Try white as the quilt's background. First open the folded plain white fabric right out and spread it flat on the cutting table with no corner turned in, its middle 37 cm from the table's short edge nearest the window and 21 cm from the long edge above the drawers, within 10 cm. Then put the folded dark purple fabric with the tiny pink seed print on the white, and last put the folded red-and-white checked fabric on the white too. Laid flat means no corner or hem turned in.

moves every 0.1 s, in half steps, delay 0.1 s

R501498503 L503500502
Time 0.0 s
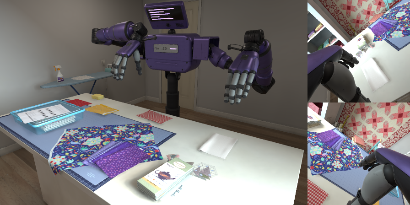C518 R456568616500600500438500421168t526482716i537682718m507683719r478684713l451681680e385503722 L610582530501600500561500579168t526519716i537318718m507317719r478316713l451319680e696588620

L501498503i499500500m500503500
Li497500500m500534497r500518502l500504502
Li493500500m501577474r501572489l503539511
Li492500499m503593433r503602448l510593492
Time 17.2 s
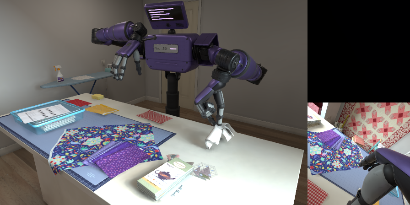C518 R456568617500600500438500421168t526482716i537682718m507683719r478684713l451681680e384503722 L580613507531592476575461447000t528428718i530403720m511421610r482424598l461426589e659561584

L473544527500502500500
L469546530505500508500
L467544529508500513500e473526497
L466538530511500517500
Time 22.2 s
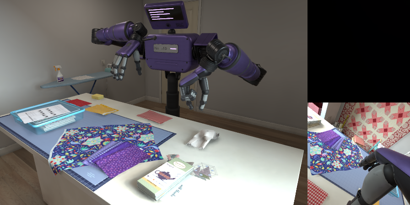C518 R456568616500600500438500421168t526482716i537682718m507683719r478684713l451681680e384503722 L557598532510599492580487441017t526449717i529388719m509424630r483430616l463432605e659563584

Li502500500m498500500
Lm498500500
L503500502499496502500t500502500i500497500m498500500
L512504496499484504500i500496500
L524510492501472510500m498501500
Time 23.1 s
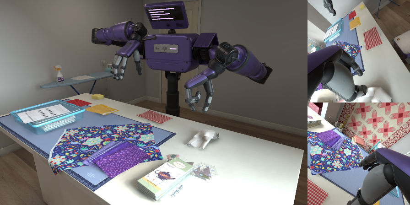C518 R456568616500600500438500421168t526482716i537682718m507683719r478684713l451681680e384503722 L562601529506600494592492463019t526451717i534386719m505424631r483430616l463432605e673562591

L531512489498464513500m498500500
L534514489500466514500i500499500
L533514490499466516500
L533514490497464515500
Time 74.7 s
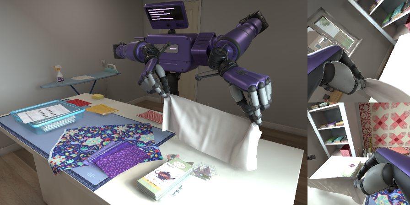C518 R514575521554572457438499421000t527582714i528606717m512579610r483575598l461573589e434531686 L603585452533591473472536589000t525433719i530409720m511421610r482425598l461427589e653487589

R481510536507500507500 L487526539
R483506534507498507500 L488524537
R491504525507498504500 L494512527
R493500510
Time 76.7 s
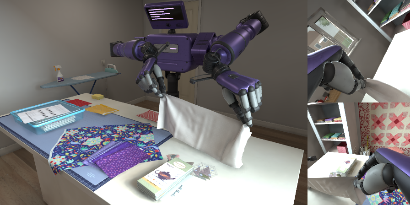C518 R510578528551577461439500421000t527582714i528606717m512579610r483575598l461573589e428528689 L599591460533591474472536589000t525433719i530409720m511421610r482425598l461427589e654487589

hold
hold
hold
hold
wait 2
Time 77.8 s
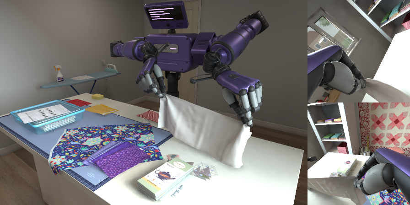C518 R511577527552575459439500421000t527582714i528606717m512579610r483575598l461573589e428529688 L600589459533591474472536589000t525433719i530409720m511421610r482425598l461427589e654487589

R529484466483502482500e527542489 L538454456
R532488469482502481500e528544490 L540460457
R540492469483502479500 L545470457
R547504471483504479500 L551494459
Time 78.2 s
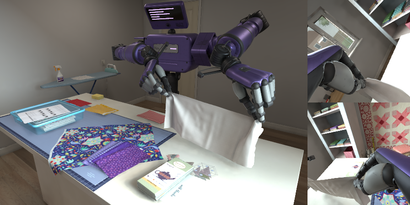C518 R518573519562563453439500420000t527582714i528606717m512579610r483575598l461573589e432535687 L607581449533591475472534590000t525433719i530409720m511421610r482425598l461427589e654487590

R556516477482504481500 L553516466496498499500
R551528495487504487500 L548536488492490502500
R538532515 L539546513488482504500
R524532532497502501500e504530501 L530552534485476505500
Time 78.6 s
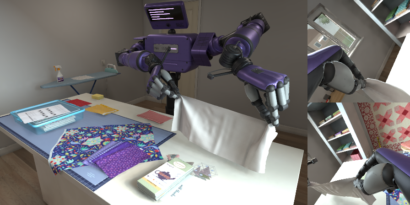C518 R529576513568551448439501421000t527582714i528606717m512579610r483575598l461573589e439546685 L617583442532592476469534589000t525433719i530409720m511421610r482425598l461427589e655490589

R515534539502502504500 L522550543488474504500
R515536539506500506500 L518552545491474503500
R517540540507498507500 L520554546492474505500
R516540541507498507500 L522552548495478504500
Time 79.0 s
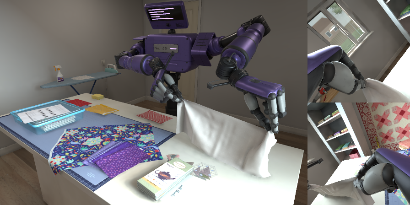C518 R533583519566553447437499422000t527582714i528606717m512579610r483575598l461573589e437550686 L621595449532591473452541578000t525433718i530409720m511421610r482425598l461427589e656494587

R515540546507498507500e493510503 L522548550498480503500
R514540548507496507500e491510503 L521546552501484503500
R514542548506496506500e487512506 L520546554501486503500
R513544549507496507500 L520546554499488502500
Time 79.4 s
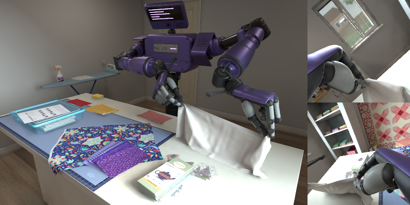C518 R535592528563557448437499422000t527582714i528606717m512579610r483575598l461573589e433553687 L624605459532590472440542568000t525433718i530409720m511421610r482425598l461427589e657498586

R515544550508498505500 L520546554499488502500
R515542550508498505500 L519544555502488501500
R516544549507496507500 L519544555502488501500
R514544548509496508500e497504501 L520540554502490501500
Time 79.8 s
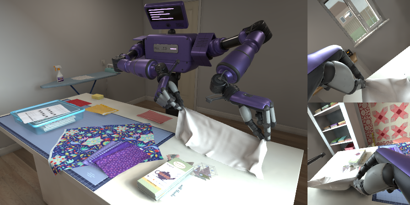C518 R537601538561562450437499422000t527582714i528606717m512579610r483575598l461573589e430557689 L627616470532590472434543561000t525433718i530409720m511421610r482425598l461427589e660501586

R515548550511498509500e501498498 L519536551
R515546550511498512500e503514502 L518532550
R517548551513498513500e508540505 L517532551
R516550549513498513500e512538503 L518532550
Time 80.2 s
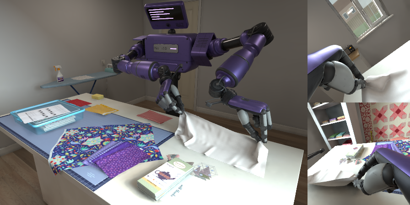C518 R540611549557568454438499422000t527582714i528606717m512579610r483575598l461573589e429559690 L630624481533590473431543559000t525432718i530409720m511421610r482425598l461427589e663504587

R516550549511498512500e508522503 L516532549
R515548546510498511500e508524503 L515528546
R514546545511498509500e512546508 L514524545
R511540538511498509500e512542508 L509518537
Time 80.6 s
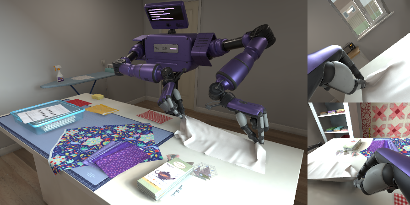C518 R542622559551575458438499422000t527582714i528606717m512579610r483575598l461573589e431565691 L632631491533590473431543559000t525432718i530409720m511421610r482425598l461427589e667507588

R510534533509498508500 L509512527
R511532531507498507500 L506510523
R509532530507498507500e508528505 L505510525
R509530530506498509500e513544509 L504508524
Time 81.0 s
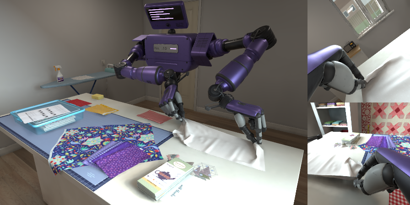C518 R543631566547580463438500422000t527583714i528606717m512579610r483575598l461573589e433571692 L633635497533591473431542559000t525432718i530409720m511421610r482425598l461427589e669509589

R509528527507500507500e513538509 L505508522
R507518519e507518504 L505504515
hold
hold
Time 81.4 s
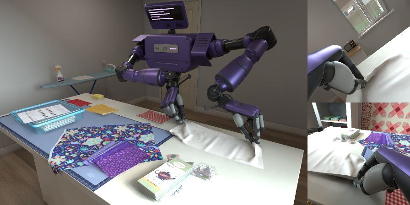C518 R545636571543584466438500421000t527583714i528606717m512579610r483575598l461573589e435577693 L633636501533591473431543559000t525432718i530409720m511421610r482425598l461427589e670509589

hold
hold
hold
hold
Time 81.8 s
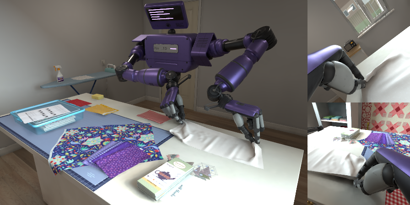C518 R544637571543584467438500421000t527583714i528606717m512579610r483575598l461573589e435577693 L633636501533591474431542559000t525432718i530409720m511421610r482425598l461427589e670509589

R501496503
hold
hold
hold
R492470490 L498488496
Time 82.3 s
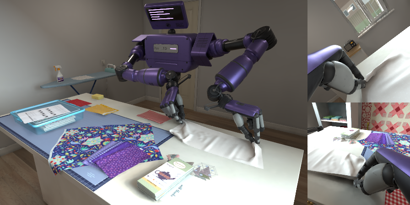C518 R544636571543584467438500421000t527583714i528606717m512579610r483575598l461573589e435577693 L633636501533591474431542559000t525432718i530409720m511421610r482425598l461427589e670509589

R483442479 L492472490
R477424473e487458491 L485458486
R478428476e489456491 L483454486
R479426474e490462493 L485458486
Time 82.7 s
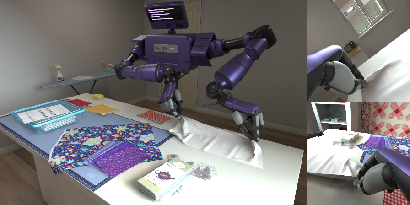C518 R540625567543584467438501421000t527583714i528606717m512579610r483575598l461573589e433571691 L630631499533591474431542559000t525432718i530409720m511421610r482425598l461427589e669507589

R475432472499500502500e488444490 L485462486
R473434468e483428489 L484464485
R471436464e488440492 L480462482
R467440462e489454498 L479462481
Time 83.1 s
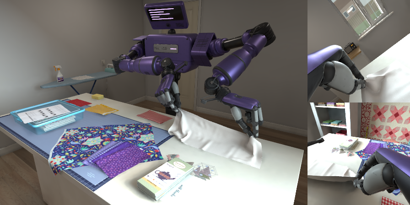C518 R535611560543584467438500421000t527583714i528606717m512579610r483575598l461573589e431558689 L626623495533591474431542559000t525432718i530409720m511421610r482425598l461427589e667504589

R464444460498500499500e491442496 L477466480
R464446457e491448499 L478468479
R462446456e499466497 L476468477
R462448456e503480499 L475468479
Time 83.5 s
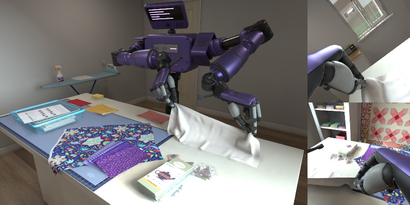C518 R527599550544584468439501421000t527583714i528606717m512579610r483575598l461573589e430545688 L621616490533591475431542559000t525432718i530409720m511421610r482425598l461427589e662500588

R462448456496502499500e504466498 L476468477
R462448456e507456497 L475468479
R462446456e512466496 L477468480
R462446456e517480497 L477468480
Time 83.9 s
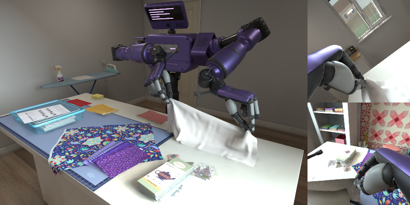C518 R519588540544584467439501421000t527583714i528606717m512579610r483575598l461573589e431535687 L615610485533591475431542559000t525432718i530409720m511421610r482425598l461427589e656497586

R462448456e524490492 L478470479
R462448456496502499500e523492494 L476468477
R463454462e524486492 L480472480
R475468476e517490497 L487480487
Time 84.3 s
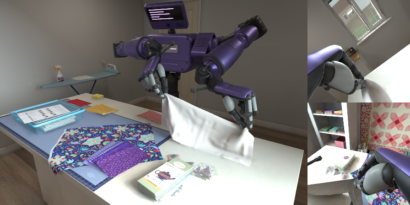C518 R512578530545584468440502420000t527583714i528606717m512579610r483575598l461573589e435528686 L609604480533591475431542559000t525433718i530409720m511421610r482425598l461427589e651494585

Re508506498
R499498502
R499500504
hold
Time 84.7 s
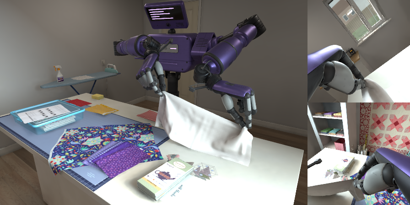C518 R510575527544583466439501421000t527582714i528606717m512579610r483575598l461573589e436525686 L608603479533591475431542559000t525433718i530409720m511421610r482425598l461427589e648493585

L505498503
R498498503
hold
hold
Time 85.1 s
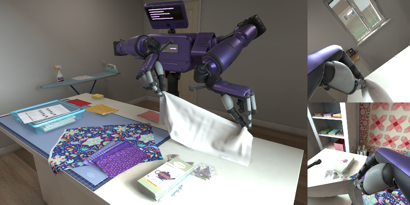C518 R510575527544583466439500421000t527582714i528606717m512579610r483575598l461573589e435525686 L607603479533591474431542559000t525433718i530409720m511421610r482425598l461427589e648493585

hold
hold
hold
hold
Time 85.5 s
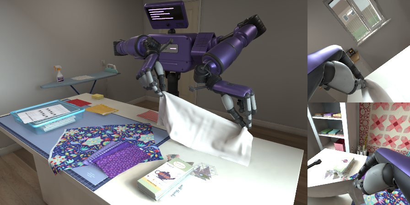C518 R510575527544583466439500421000t527582714i528606717m512579610r483575598l461573589e435525686 L607603479533591474431542559000t525433718i530409720m511421610r482425598l461427589e649493585

hold
hold
hold
hold
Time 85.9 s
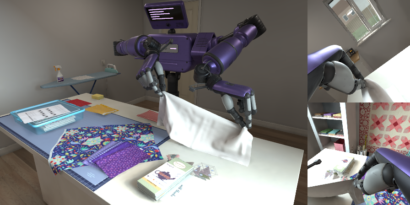C518 R510575527544583466439500421000t527582714i528606717m512579610r483575598l461573589e435525686 L607603479533591474431542559000t525433718i530409720m511421610r482425598l461427589e649493585

hold
hold
hold
hold
hold
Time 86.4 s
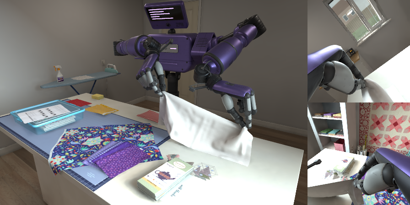C518 R510575527544583466439500421000t527582714i528606717m512579610r483575598l461573589e435525686 L607603479533591474431542559000t525433718i530409720m511421610r482425598l461427589e649493585

hold
hold
hold
hold
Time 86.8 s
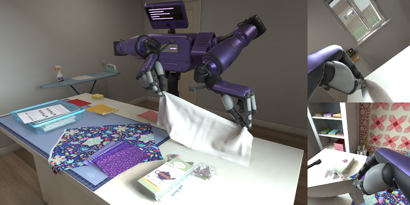C518 R510575527544583466439500421000t527582714i528606717m512579610r483575598l461573589e435525686 L607603479533591474431542559000t525433718i530409720m511421610r482425598l461427589e649493585

hold
R488502492490492508500 L499494494
R479506481479484517500 L490490486
R473510475477480521500 L483490482
R474512478475480520500 L483490482498500499500
